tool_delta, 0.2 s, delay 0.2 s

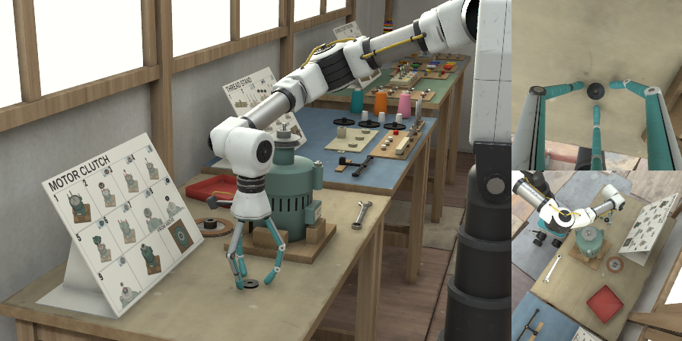R -8 681 1421, 0 100 0, 59 0 81, 57, tips 0 -35 199, 30 17 199, -30 17 199. Base. Camera 696, 0 29 96, 100 -1 0

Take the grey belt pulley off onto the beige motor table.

R502503463500500500490t500506500i496498500m504498500 B500500500
